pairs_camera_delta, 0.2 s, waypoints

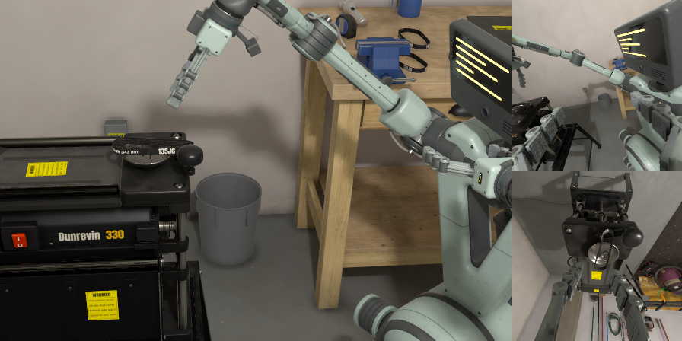R -146 -150 1484, -53 75 40, -2 47 -88, 52. L 347 -33 1346, -28 -32 90, 96 -4 29, 116. Camera 1214, 4 -85 -53

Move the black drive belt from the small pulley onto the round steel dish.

done
